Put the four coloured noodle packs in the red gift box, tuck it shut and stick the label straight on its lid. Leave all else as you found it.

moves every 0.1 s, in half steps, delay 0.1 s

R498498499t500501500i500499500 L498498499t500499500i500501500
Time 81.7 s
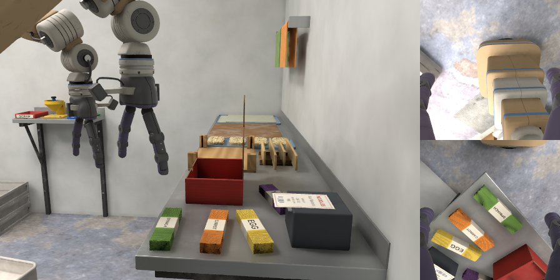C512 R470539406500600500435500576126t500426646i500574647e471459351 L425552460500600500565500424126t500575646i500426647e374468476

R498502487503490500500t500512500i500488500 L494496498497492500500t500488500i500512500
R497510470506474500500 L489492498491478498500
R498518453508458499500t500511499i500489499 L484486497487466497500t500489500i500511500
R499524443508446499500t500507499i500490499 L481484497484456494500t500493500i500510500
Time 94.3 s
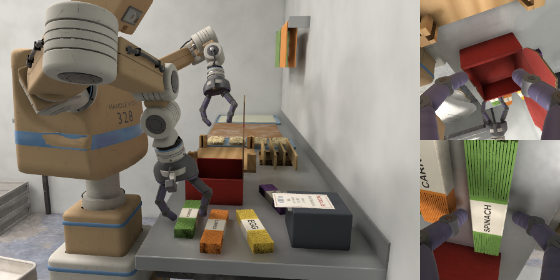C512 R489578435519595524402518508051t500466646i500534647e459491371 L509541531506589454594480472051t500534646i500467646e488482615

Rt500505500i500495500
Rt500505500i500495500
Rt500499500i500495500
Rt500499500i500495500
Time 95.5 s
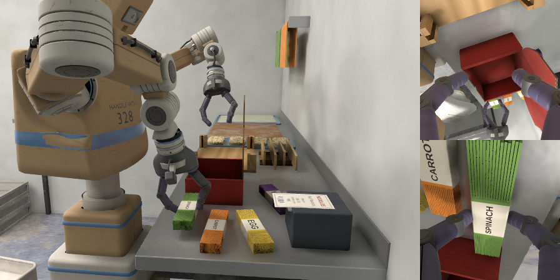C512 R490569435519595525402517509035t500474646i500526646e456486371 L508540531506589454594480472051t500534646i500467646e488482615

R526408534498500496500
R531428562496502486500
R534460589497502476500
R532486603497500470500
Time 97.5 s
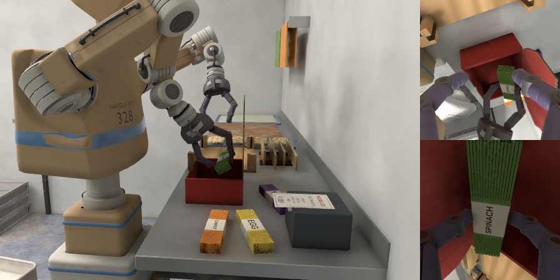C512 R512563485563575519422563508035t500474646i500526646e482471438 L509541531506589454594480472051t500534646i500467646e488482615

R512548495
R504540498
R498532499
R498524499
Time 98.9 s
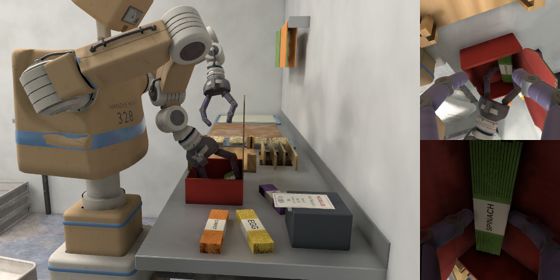C512 R514574484564575519423564507041t500471646i500529647e487481440 L509541531506589454594480472051t500534646i500467646e488482615

R490442499
R474424509502500501500i500501500e466432497
R460416512500502506500
R461432493501502517500
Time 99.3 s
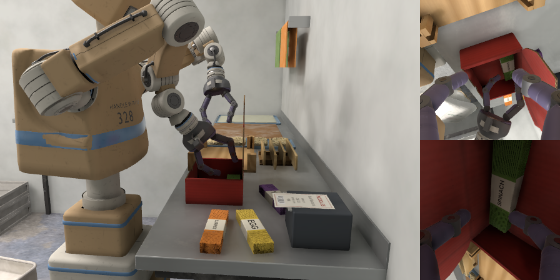C512 R509560486563575520422563507044t500469646i500530647e480468439 L509541531506589454594480472051t500534646i500467646e488482615

R476456460503502527500
R490476424506502529500
R495490400505502528500
R496496387503502527500
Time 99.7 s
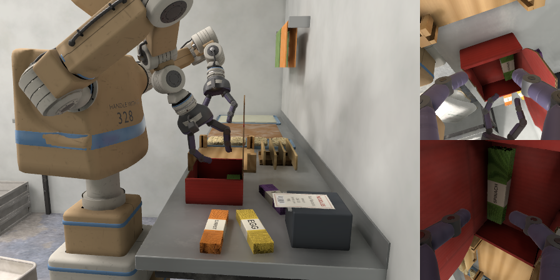C512 R506555472548585521412546510044t500469646i500530647e477466412 L509541531506589454594480472051t500534646i500467646e488482615

R494498388503502527500e451532356
R494498388503502527500
R496498387502502525500
R497498385502502525500
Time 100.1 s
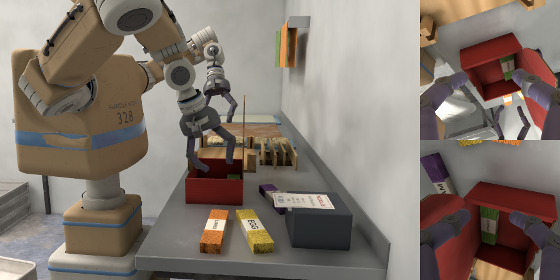C512 R505555448531593522405529512044t500469646i500530647e465474384 L508541531506589454594479472051t500534646i500467646e488482615

R497498388502502525500
R497500388503502527500e450522451
R498506397502502525500
R498526426501502523500
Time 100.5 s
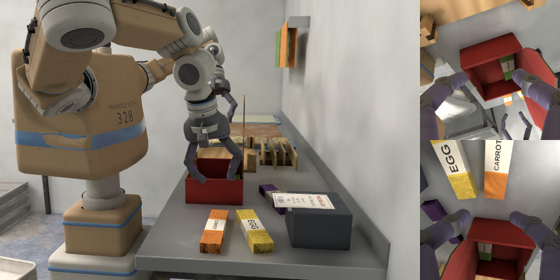C512 R504555425513596525401510514044t500469646i500530647e454480373 L508540531506589454594480472051t500534646i500467646e488482615

R499544456501502520500
R499532483498502511500
hold
hold
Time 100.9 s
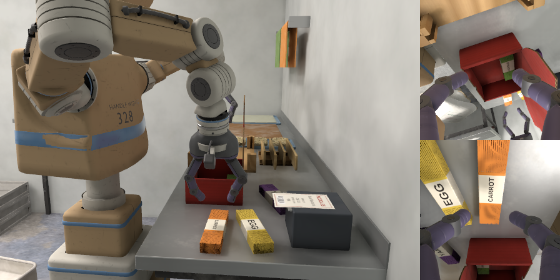C512 R504562420504597525401500515044t500469646i500530647e456483372 L509541531506589455594480472051t500534646i500467646e488482615

R497498503500500500500
R499498502
hold
R497502500t500496500i500504500
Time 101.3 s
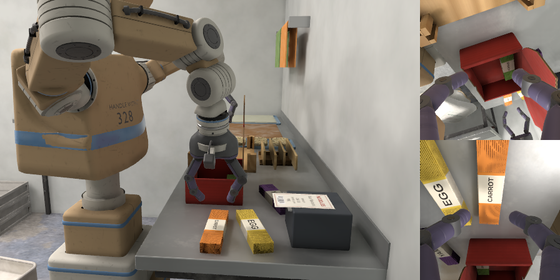C512 R504562420504597525401500515044t500469646i500530647e456483373 L509541531506589454594480472051t500534646i500467646e488482615

R499522502
R499546502t500497500
R500556500
R497554500
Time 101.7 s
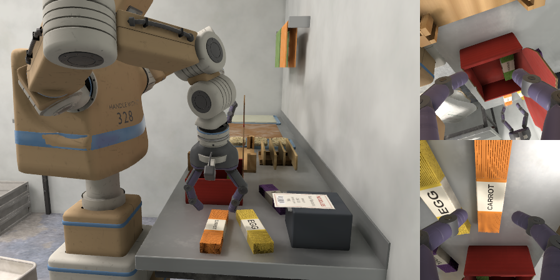C512 R504570420503597525401500515051t500466646i500534647e459487372 L509541531506589454594480472051t500534646i500467646e488482615

R497542500
R497528500
R499512502
hold
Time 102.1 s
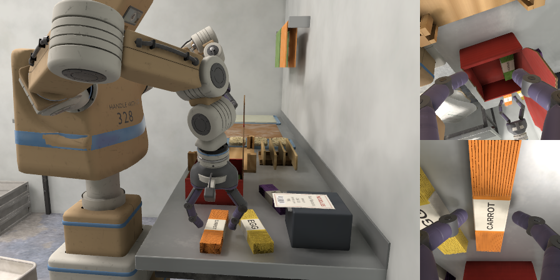C512 R504578420504597525401500515051t500466646i500534647e460491372 L509540531506589454594480472051t500534646i500467646e488482615

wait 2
R497498500t500505500i500495500
R497500500
Rt500505500i500495500
R499500502t500505500i500495500
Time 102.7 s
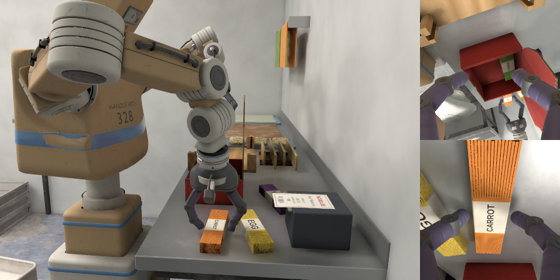C512 R504578420504597525401500515044t500470646i500530647e460491372 L509541531506589454594480472051t500534646i500467646e488482615

R499498502t500505500i500495500
Rt500505500i500495500
Rt500501500i500498500
Rt500504499i500492498
Rt500509497i500486496
Rt500511497i500483495
R497488500t500511497
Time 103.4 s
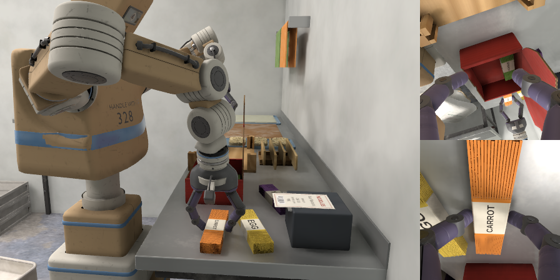C512 R504578420504597525401500515035t500474646i500526647e460491372 L509541531506589454594480472051t500534646i500467646e488482615

R497474500t500512497i500483495
R492448501
R483424504e480460501
R475408513500498503500e479450506
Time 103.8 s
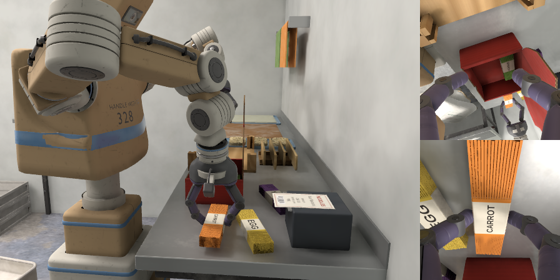C512 R503571420504597525401500515034t500475646i500526647e457486371 L509541531506589454594480472051t500534646i500467646e488482615

R471410527
R481436558500498506500
R493466587502498507500
R501488605502498507500
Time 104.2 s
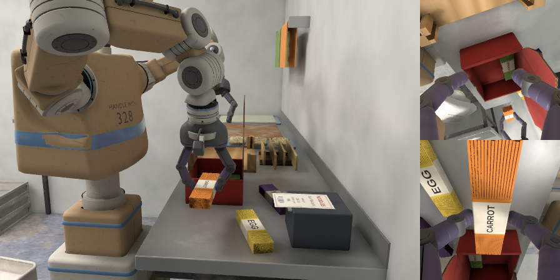C512 R499556428501597525401498514034t500475646i500526647e459478376 L508540531506589455594480472051t500534646i500467646e488482615

R504496607502498507500
R504498607502498507500e564486572
R504500607502498507500e560488577
R504500607502498504500e556494581
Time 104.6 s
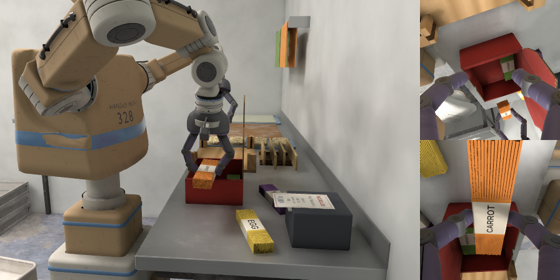C512 R500555451496597526401493512034t500475646i500526647e472475391 L509541531506589455594480472051t500534646i500467646e488482615

R505500606502498504500e552500583
R507500604503498505500e547504586
R505500600503498505500
R503500588503498503500
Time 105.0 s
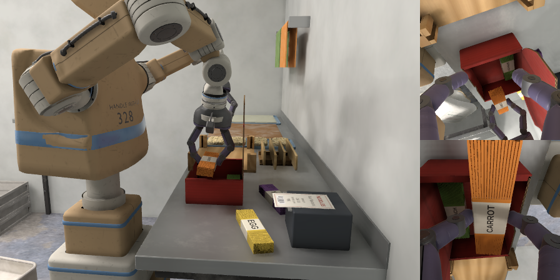C512 R501556474491596526401488511034t500475646i500526647e482475410 L509541531506589454594480472051t500534646i500467646e488482615

R501498568502498501500
R501498535
R499496510
hold
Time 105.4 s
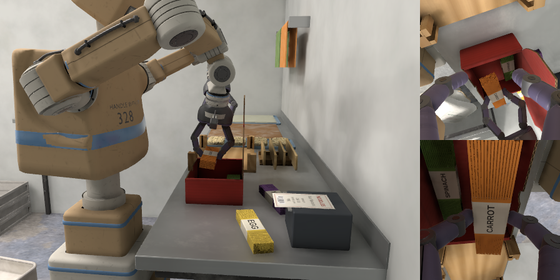C512 R502556486489596526401487509034t500475646i500526647e484476418 L509541532506589454594480472051t500534646i500467646e488482615

R497496497
R497502497
R498520499
R500540497502502501500
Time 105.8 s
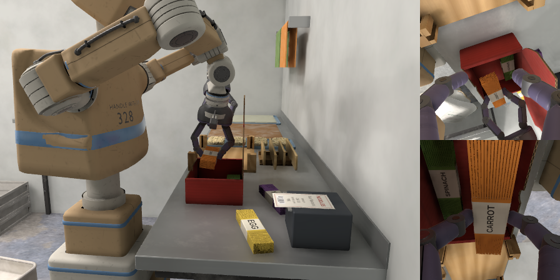C512 R502557486490596527401487509034t500475646i500526647e485477418 L509541531506589454594480472051t500534646i500467646e488482615

R500554497
R498558496
R497550497
R497544497
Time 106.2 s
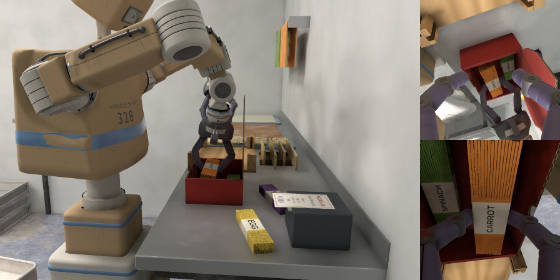C512 R502569486489596527402486510034t500475646i500526647e488485418 L509541531506589454594480472051t500534646i500467646e488482615

R500532497
R498524499
R497512497
hold
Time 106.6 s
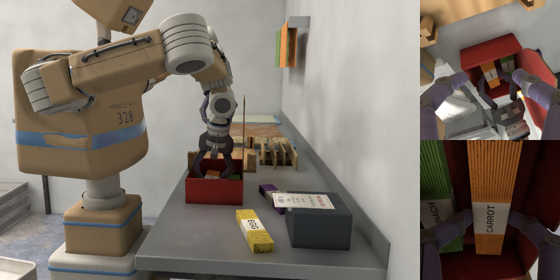C512 R502576485489596527402486510034t500475646i500526647e489489419 L509541531506589454594480472051t500534646i500467646e488482615

hold
hold
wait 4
R497500497t500506498i500491498
R497502497t500500501i500499500
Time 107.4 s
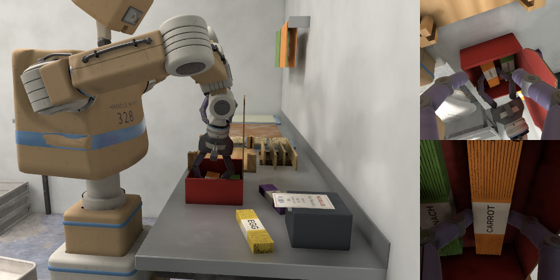C512 R502576485489596527401486510035t500474646i500526647e489489418 L509541531506589454594480472051t500534646i500467646e488482615

Rt500498500i500502500
R498494499t500496500i500504500
R498472499t500496499e494480500
R497446497i500503500e487462499
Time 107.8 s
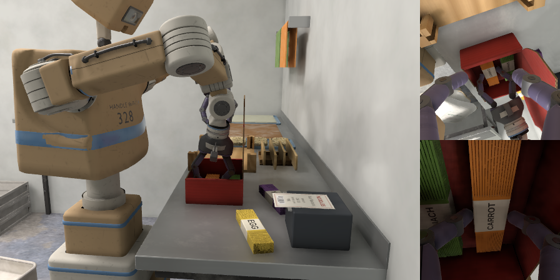C512 R502575485489596527401486510042t500471646i500529647e489487418 L509541531506589454594480472051t500534646i500467646e488482615

R490420499i500501500
R481410497500498500500
R470424476500494497500
R463444451501492493500
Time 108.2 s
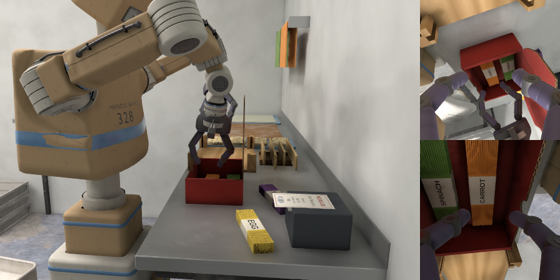C512 R499558483490596527401488509045t500469646i500531647e484477414 L509541531506589454594480472051t500534646i500467646e488482615

R475470422499492492500
R495490403499492492500
R504498392501492493500
R506500391500492494500e454502422
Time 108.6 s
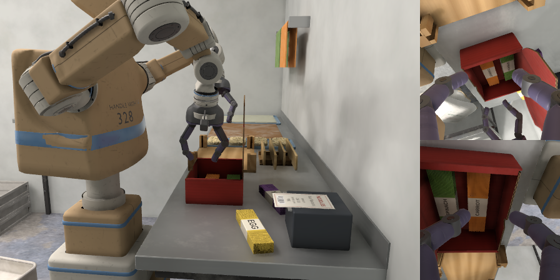C512 R497555465495596528400494503045t500469646i500531647e476475397 L509541531506589454594480472051t500534646i500467646e488482615

R506498391498492493500e449500428
R504498392498492493500e448506432
R504498392499492492500e445512435
R507498395499492492500
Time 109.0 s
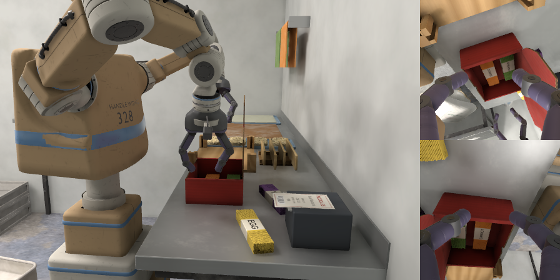C512 R499555441499596528400500497045t500469646i500531647e463476381 L508541531506589454594480472051t500534646i500467646e488482615

R518498398497492492500
R532500406497492492500
R559504424498492490500
R574512446498492490500
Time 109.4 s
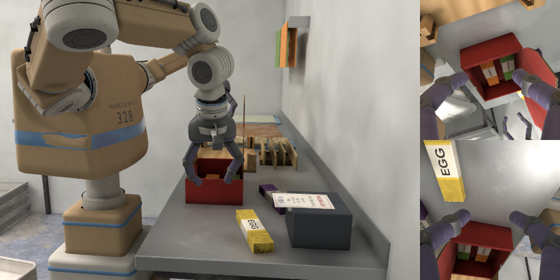C512 R506555422503596528401506491045t500469646i500531647e457479375 L508540531506589454594480472051t500534646i500467646e488482615

R560530468498492493500
R532542488498494493500
R511530496
hold
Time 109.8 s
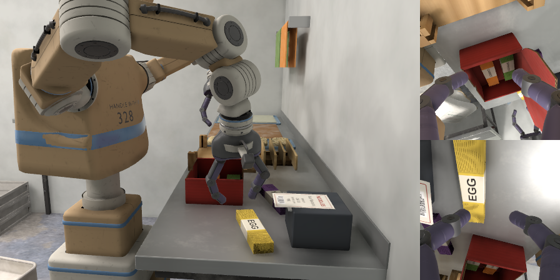C512 R515562417505596527401509487045t500469646i500531647e462483376 L509541531506589454594480472051t500534646i500467646e488482615

R499500502
hold
R499502504t500496500i500503499
R497522513
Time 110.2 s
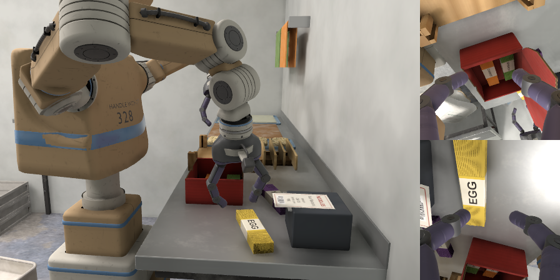C512 R516563417506596527401510487046t500468646i500531647e462483376 L509541531506589454594480472051t500534646i500467646e488482615

R497546521t500497500i500503500e517520505
R498552517500500497500e517524505
R498548509e514520505
R496534502e508520499
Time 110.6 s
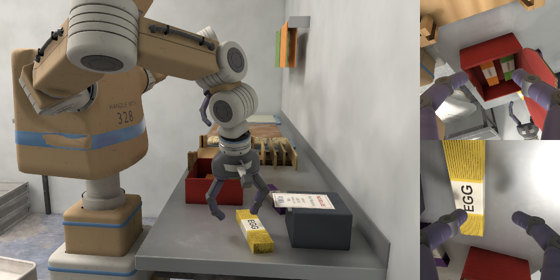C512 R515573420507596527401511487052t500465646i500534647e464487376 L509541531506589454594480472051t500534646i500467646e488482615

R494520500e506516500
R490508502e501508498
R483504507
R475504510t500501501
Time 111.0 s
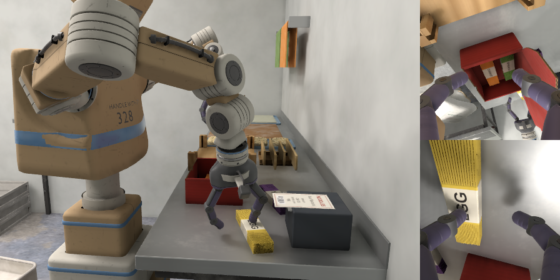C512 R514576421508596527402512487054t500464646i500534647e464489375 L508540531506589454594480472051t500534646i500467646e488482615

R468502512
R464502514t500504501
R465502512t500505500
R472502510t500506500
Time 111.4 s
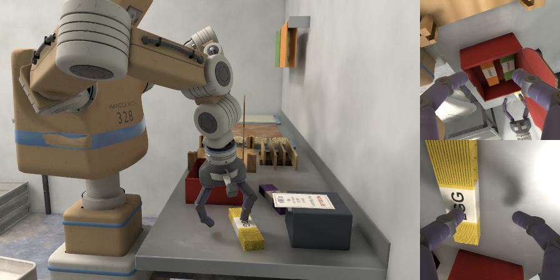C512 R508576423509596527402513487055t500462647i500534647e461489373 L508541531506589454594480472051t500534646i500467646e488482615

R481500507t500507499
R499490504500498506500
R517480502499500507500t500506499
R538478499499500507500t500501500
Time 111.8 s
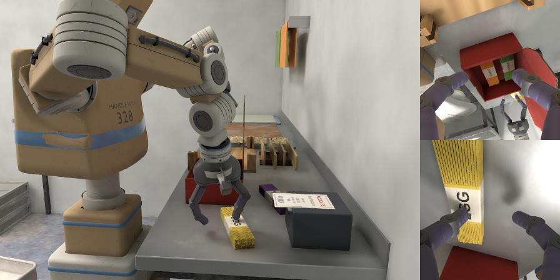C512 R508574424506596527401510487049t500469646i500534647e462488374 L509541531506589455594480472051t500534646i500467646e488482615

R547484498t500498500
R531492501500500503500t500497500
R510496501499500502500t500497500
hold
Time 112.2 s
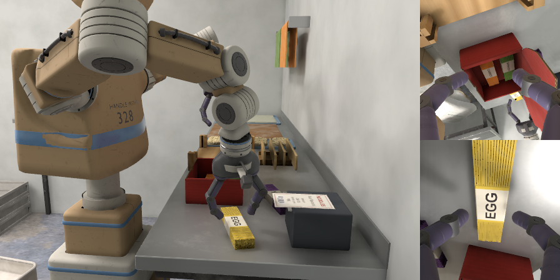C512 R515572424503596527401507486051t500466646i500534647e467487379 L509541531506589454594480472051t500534646i500467646e488482615

hold
hold
hold
R500510500
R500522500500498500500
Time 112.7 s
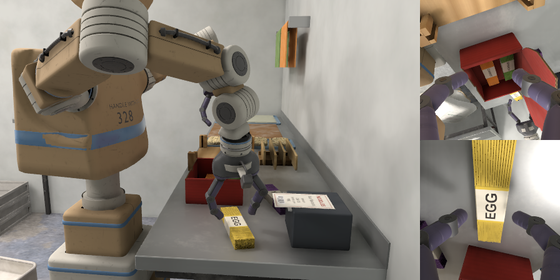C512 R515573424503596526401507486052t500466646i500534647e467488379 L509540531506589454594480472051t500534646i500467646e488482615

R500524500
R497518500
R497508500
hold
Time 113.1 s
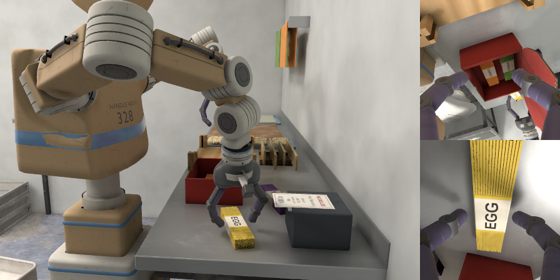C512 R515578424503596526401507485052t500466646i500534647e469490379 L509541531506589454594480472051t500534646i500467646e488482615

R497498500
hold
hold
hold
R499498502
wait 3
R497500500t500505500i500495500
hold
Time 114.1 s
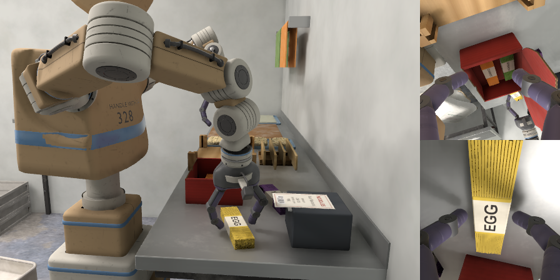C512 R515578424503596526401507486050t500466646i500533647e469490379 L509541531506589454594480472051t500534646i500467646e488482615

R497500500i500495500
Rt500505500i500495500
R499498502i500495500
Rt500505500i500495500
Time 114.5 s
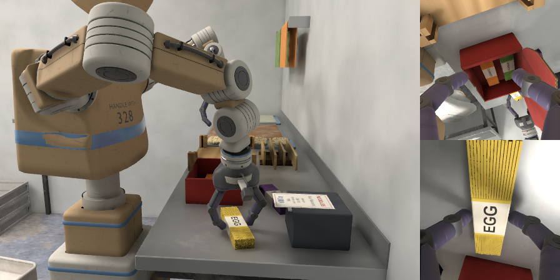C512 R515578424503596526401507486038t500473646i500528647e469490379 L509541531506589454594480472051t500534646i500467646e488482615

Rt500501500i500498500
Rt500504499i500493498
Rt500508498i500486496
R497496500t500511497i500483495
R497484500
R497468500t500512497i500483495
R499440502e492466506
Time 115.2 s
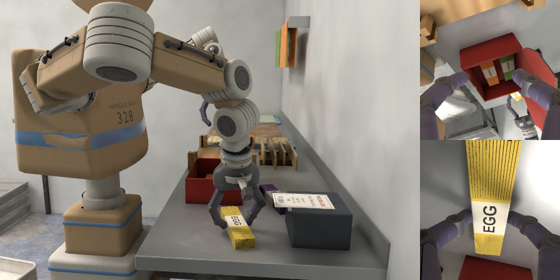C512 R515577424503596526401507486035t500474646i500525647e468489379 L509541531506589454594480472051t500534646i500467646e488482615

R496416502500502500500e486452509
R482404508500504503500
R466408518500506503500
R444440536500508500500
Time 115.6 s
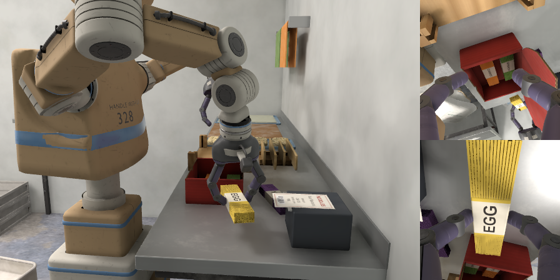C512 R513560425503596526401507488035t500474646i500526647e463479379 L509540531506589454594480472051t500534646i500467646e488482615

R430474555500510494500
R448492580500510484500
R479498599500510476500e524484527
R500500609501510472500e546476557
